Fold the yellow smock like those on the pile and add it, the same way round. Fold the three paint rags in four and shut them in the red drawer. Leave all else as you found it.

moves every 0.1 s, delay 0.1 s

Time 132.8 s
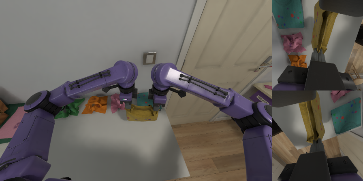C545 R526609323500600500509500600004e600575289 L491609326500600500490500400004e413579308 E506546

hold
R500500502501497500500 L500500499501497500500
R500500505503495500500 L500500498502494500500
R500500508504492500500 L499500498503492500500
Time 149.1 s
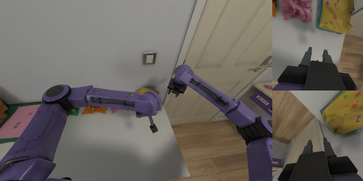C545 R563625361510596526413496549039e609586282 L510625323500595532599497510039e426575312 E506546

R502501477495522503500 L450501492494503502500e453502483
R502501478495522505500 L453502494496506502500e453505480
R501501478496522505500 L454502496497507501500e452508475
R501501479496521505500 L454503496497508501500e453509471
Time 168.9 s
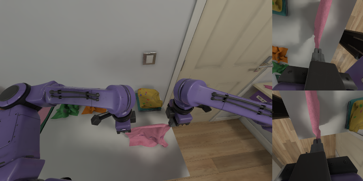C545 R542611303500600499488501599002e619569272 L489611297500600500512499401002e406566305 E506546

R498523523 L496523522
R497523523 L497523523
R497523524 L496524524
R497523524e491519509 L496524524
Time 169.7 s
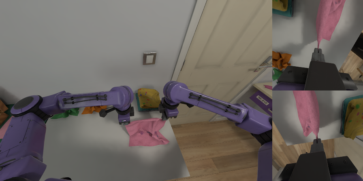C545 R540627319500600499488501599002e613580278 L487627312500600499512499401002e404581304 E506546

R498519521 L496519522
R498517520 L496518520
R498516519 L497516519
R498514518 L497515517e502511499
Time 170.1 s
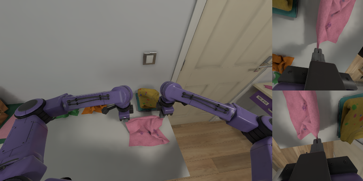C545 R539635327500600499488501599002e610584281 L486635321500600499512499401002e404585303 E506546

R499512516 L497512515e502511499
R500508510 L497508509
R500503505 L498504504
hold
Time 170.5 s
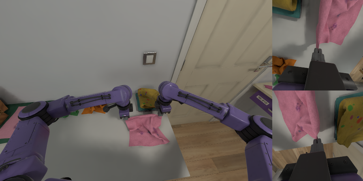C546 R539639332500600500488500599002e607586283 L485639325500600500512500401002e404588303 E506546

hold
L499500501
hold
hold
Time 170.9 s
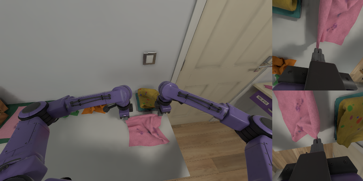C545 R538639332500600500488500599002e607587283 L485639326500600500512500401002e404589303 E506546

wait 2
R500500506 L498500506
R500500512 L498500512
R500500518 L498500518
R500500521e489504507 L498500520
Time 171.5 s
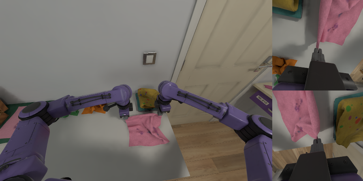C545 R538639334500600500488500599002e606586284 L485639328500600500512500401002e405589303 E506546

R500500523 L498500522
R500500522 L498500522
R500500520 L498500520e507503503
R501499517 L498500517
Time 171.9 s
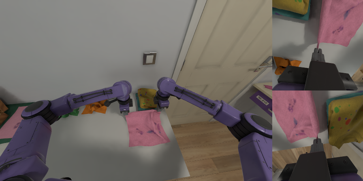C545 R538639340500600499488501599002e602588287 L485639334500600499512499401002e407588304 E506546

R501499511 L498500511
R501499506
hold
hold
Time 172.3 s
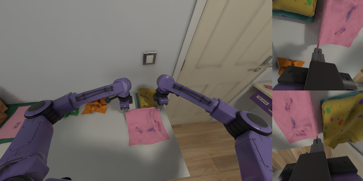C546 R538639345500600500488500599002e599587288 L485639339500600500512500401002e408589305 E506546

hold
R503498495 L501498495
R505496489 L503496488
R506494483 L504494482
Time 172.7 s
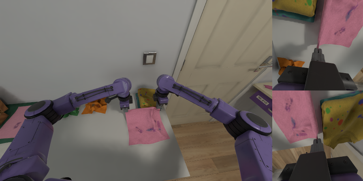C546 R538639345500600500488500599002e600587288 L485639339501600500512500401002e408589305 E506546

R507494480 L505495479
R507495479500499500500e515499490 L506496478500499501500e499498500
R508497478e515501488 L506497477e501499501
R508499477 L506499476
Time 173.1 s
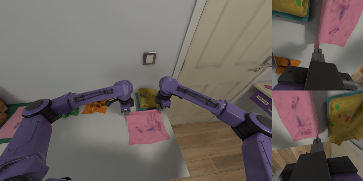C545 R540637339500600501488499599002e605586285 L487637332500600500512500401002e407587305 E506546

R508501476501500500500 L507501475501499500500
R508504474502499500500 L507504473502499501500
R508508474503499500500 L507508472503500501500e502505500
R508512474504499500500 L507512473504500501500
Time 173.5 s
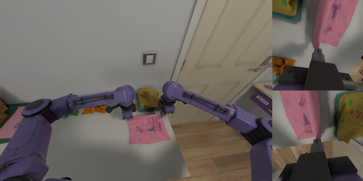C545 R543637330499600502487498599002e611586280 L489637323500600502514502401002e407587305 E506546

R508516475504500500500e516510480 L507515473504500501500
R507517476504500500500 L506516475504500501500
R506517478503500500500 L505517476503500501500
R505517480503500500500 L504519479503500500500
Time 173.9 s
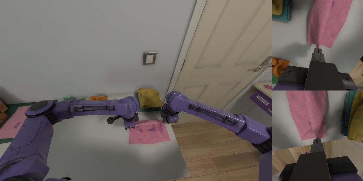C545 R545642320499600507486493599002e617589272 L492642313499600507514507401002e409590305 E506546

R504519481502500500500 L504519481503500500500
R503520483502500500500 L504520483e506513499
R503520485502500500500 L503520483502500501500e506514499
R503519487502500500500 L502520486e505514498
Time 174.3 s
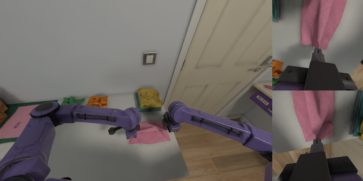C545 R547649313498599510486489598002e621591267 L494649306499599511514511402002e411593305 E506546

R503519488502500500500 L502519487502500501500e505512498
R502518490 L502518489
R501516492 L501516491502500500500
R501510494501500500500 L500511495
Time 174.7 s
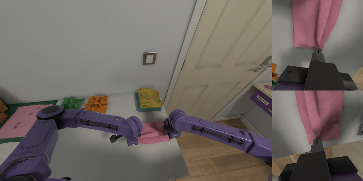C545 R547656309498599513486487598002e622594263 L495656301498599513514513402002e413598304 E506546

L500505497
hold
R500500500
hold
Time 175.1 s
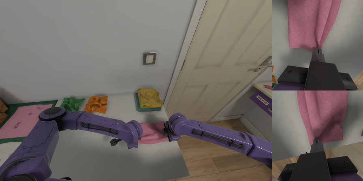C545 R548659307498599514486486598002e623595262 L495659300498599514514514402002e413599304 E506546

L500500501
R501500499499502500500 L499500503498502500500
R501499497497504500500 L499499505497504500500
R502499496496505500500e498502501 L499499506496505500500
R502499496496505499512 L499499506497505500512
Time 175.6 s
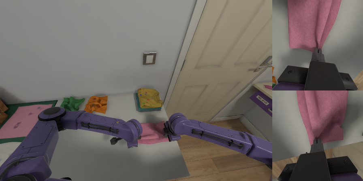C545 R548659307498599512488488598002e623595262 L495659301499599512512512401002e412599304 E506546

L499500504498504500500
R501500497499502500510 L500499500499502500516
R500500495 L500499496
R501499492 L501499493
